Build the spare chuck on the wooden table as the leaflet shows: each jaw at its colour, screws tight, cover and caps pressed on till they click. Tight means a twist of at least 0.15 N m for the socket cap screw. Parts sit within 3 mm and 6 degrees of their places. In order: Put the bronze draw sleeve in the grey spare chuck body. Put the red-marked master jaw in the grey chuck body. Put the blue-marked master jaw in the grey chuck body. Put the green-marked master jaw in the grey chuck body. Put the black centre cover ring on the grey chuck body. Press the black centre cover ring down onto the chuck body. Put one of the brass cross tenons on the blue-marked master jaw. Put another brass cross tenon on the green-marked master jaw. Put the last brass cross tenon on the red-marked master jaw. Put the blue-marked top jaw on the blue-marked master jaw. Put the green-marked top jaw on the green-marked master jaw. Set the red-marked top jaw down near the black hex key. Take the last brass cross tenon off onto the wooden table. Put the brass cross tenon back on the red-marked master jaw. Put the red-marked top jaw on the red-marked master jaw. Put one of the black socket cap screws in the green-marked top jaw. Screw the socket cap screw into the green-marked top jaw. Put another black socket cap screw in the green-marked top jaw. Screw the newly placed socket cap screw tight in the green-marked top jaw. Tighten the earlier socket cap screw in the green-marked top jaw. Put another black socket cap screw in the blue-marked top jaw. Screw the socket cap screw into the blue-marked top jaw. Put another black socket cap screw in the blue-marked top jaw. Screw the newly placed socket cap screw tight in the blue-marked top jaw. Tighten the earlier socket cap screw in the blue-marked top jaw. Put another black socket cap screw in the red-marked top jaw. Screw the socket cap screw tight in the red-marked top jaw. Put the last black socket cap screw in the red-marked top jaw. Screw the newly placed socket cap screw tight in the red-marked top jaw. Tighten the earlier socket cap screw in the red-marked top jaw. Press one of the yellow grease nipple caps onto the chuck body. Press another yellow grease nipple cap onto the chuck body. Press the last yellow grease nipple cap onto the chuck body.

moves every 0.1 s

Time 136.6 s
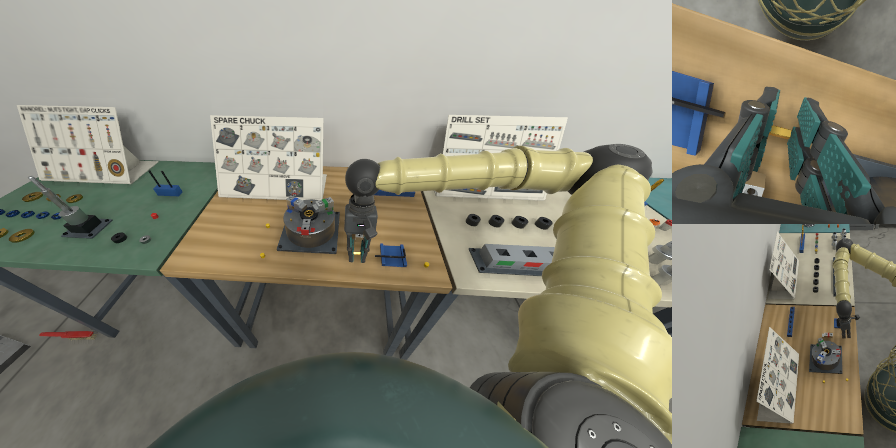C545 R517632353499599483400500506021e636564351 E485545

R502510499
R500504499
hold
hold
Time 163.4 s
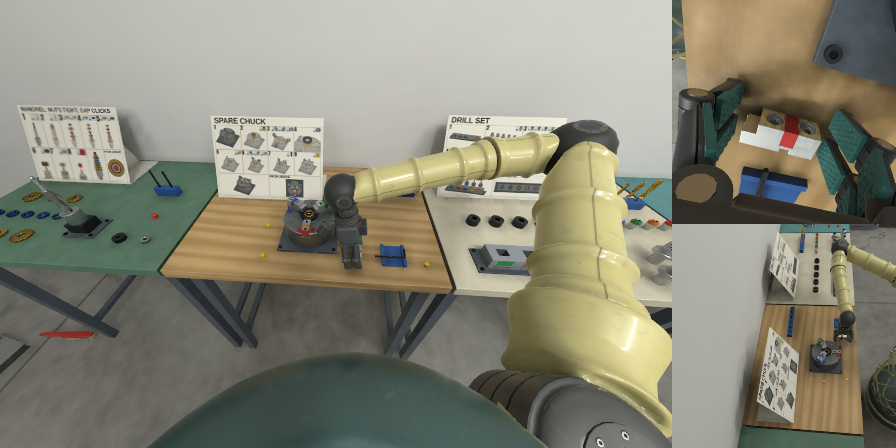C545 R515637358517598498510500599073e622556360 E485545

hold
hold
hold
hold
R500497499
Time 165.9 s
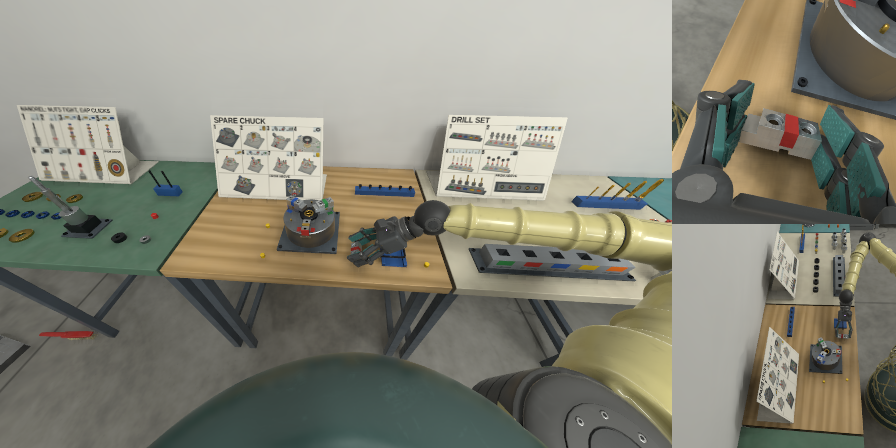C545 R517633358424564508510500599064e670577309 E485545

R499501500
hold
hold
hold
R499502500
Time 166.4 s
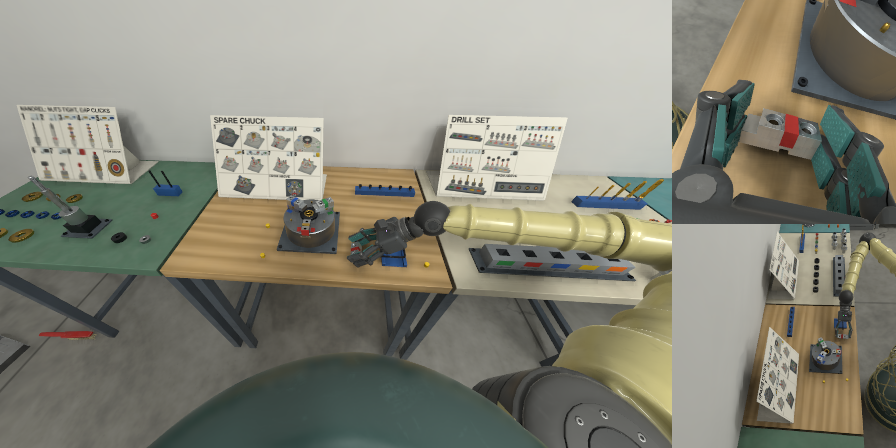C545 R517634358424564508510500599064e670577309 E485545

R500504500
R500505500
R500504500
R499499500
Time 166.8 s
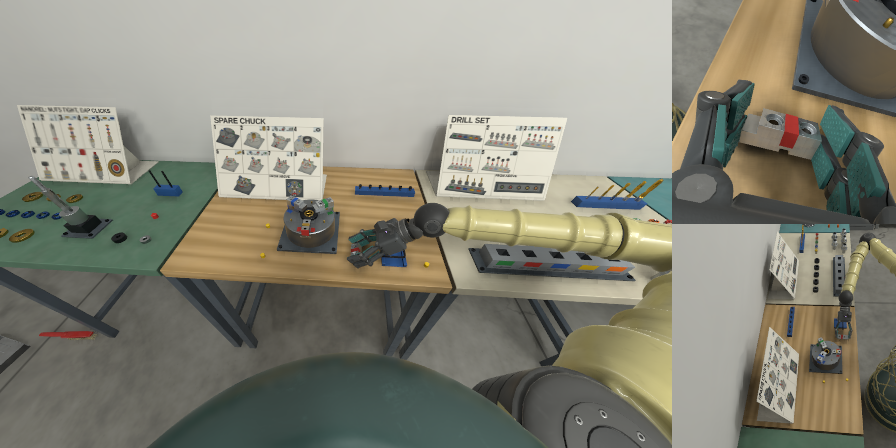C544 R517635358423564508510500599064e670578309 E485545

hold
hold
R500500499
hold
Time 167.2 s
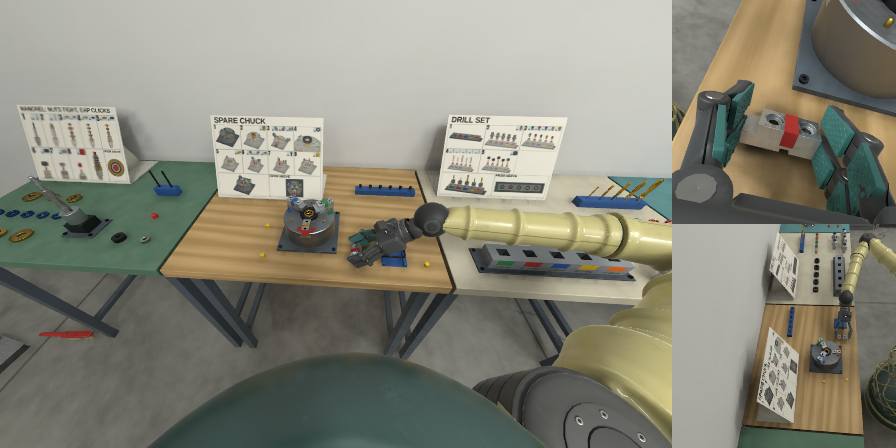C545 R517635358424564508510500599064e670578309 E485545

hold
R499500500500500500515
hold
hold
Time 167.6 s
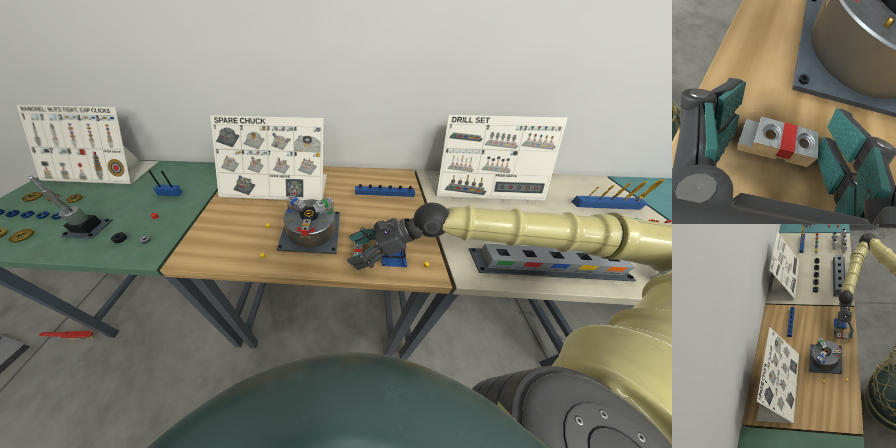C545 R517635358424564508510500599079e670578309 E485545

hold
R500499499
R500495499
R499490500
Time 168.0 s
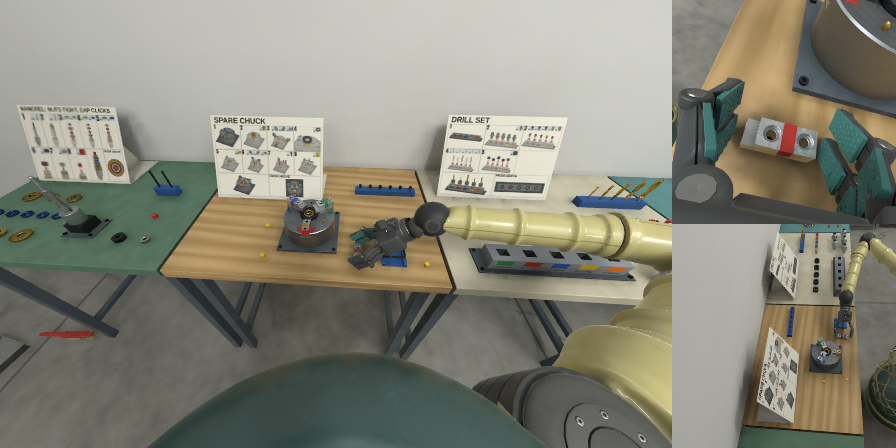C545 R517633358424564508510500599079e670577309 E485545

R499484500500498498500
R500481500500495497495
R500483500500489494500
R499489500500483490493
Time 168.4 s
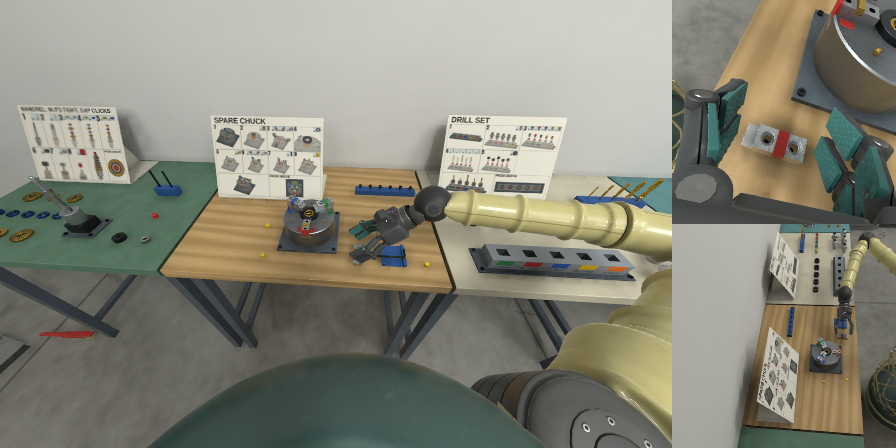C544 R517626358428569499498500600071e669575311 E485545

R499494500501478488500
R499498500502476487495
R500498499503475486500
R500499500504474486494e474488537
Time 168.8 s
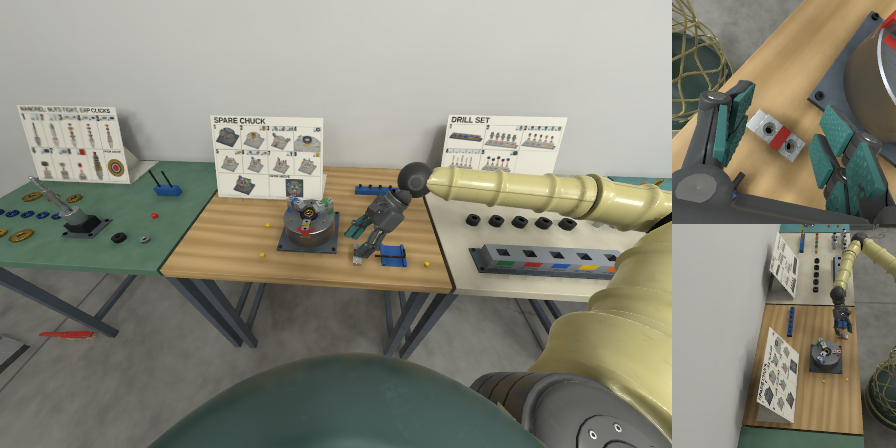C545 R518625357446582479463500593059e661570325 E485545

R500501500506474486500
R500502500508474487495
R500502501509474488500e473488530
R500503501510475488500
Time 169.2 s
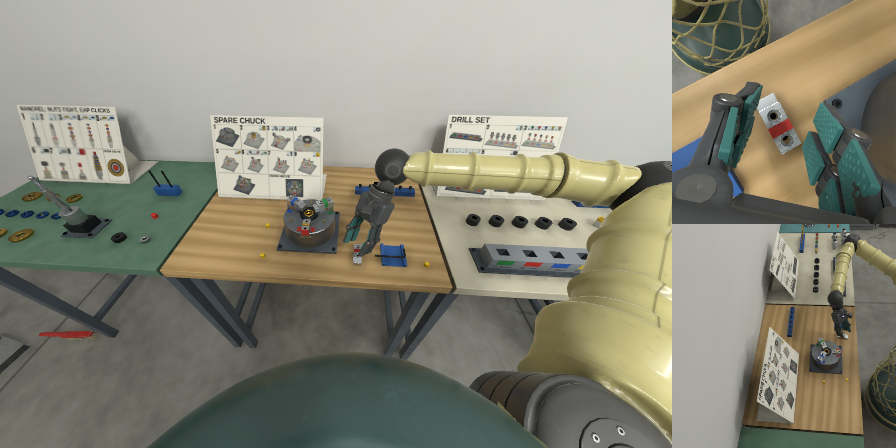C545 R518625358472592474431499572051e650565338 E485545

R500503501511475489500
R500503501511474491500e479490520
R500503501512474492500
R500503501513475493497
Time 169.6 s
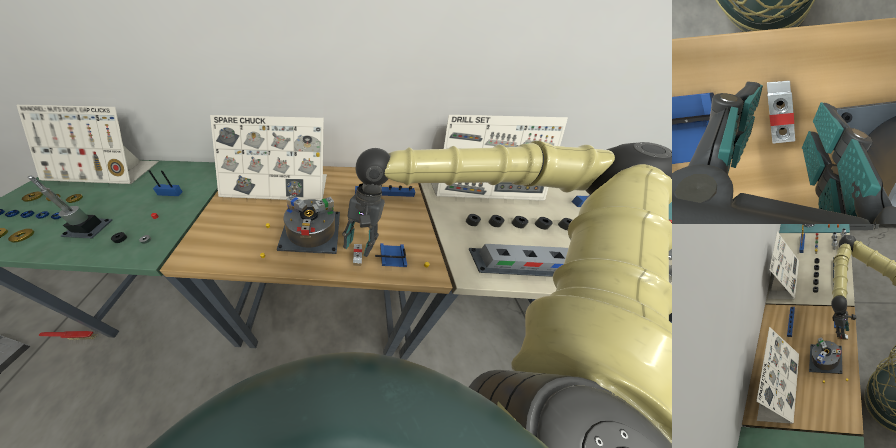C545 R518627358492598484408500540051e641560347 E485545

R500502501513476494500e489493510
R500501501512478496500
R500501501509484498500
R500500501506490499500
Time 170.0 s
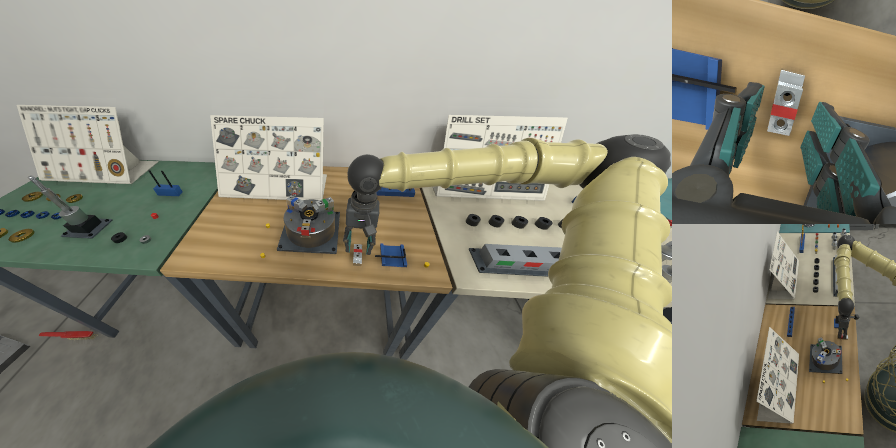C545 R518628359500600498401500513048e637558349 E485545

R500500500503495499500
hold
hold
R499505499500500500493
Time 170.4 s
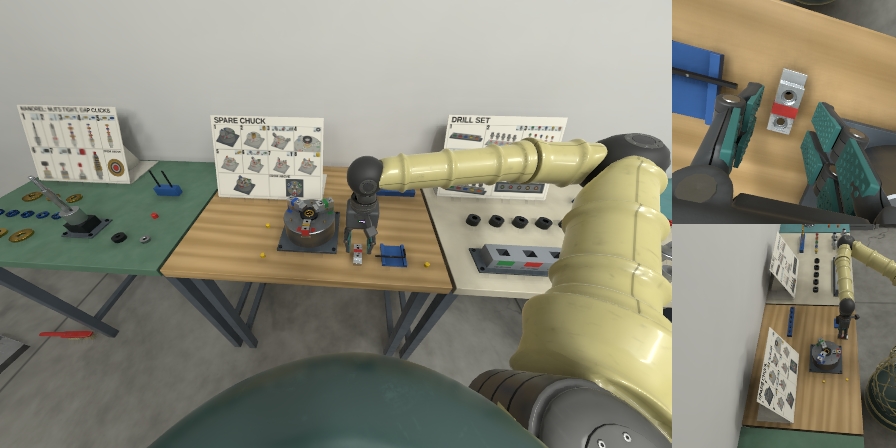C545 R518628359500600500400500510048e637558350 E485545

R499510499500499500490e500509502
R499513500e501510502
R500514500500499500500
R500512499
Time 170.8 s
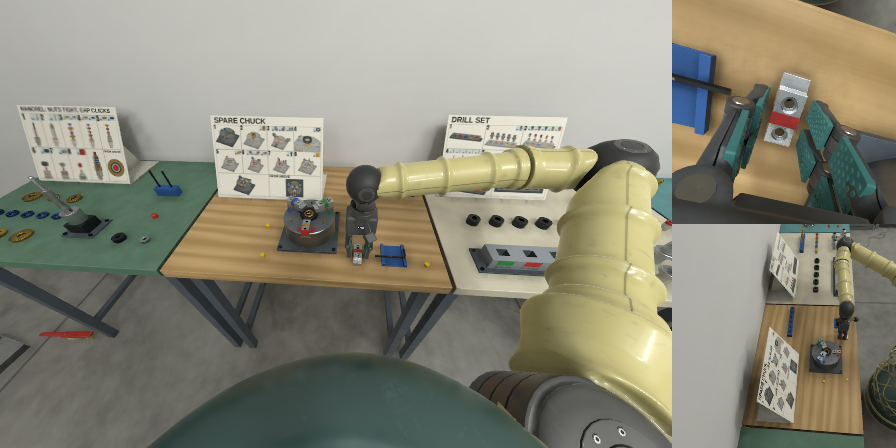C545 R518633359501600500400501508038e636561351 E485545

R499508499
R499504500
hold
hold
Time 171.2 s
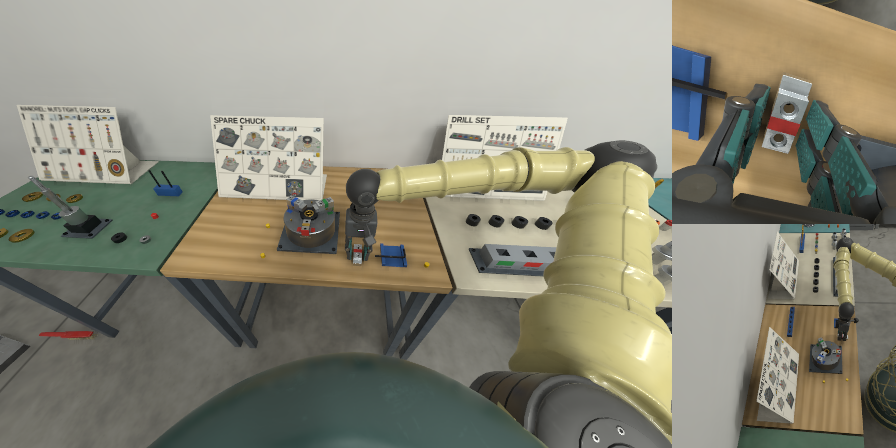C545 R518636359500600500400501508038e636562351 E485545

R500499500500500500474
hold
hold
hold
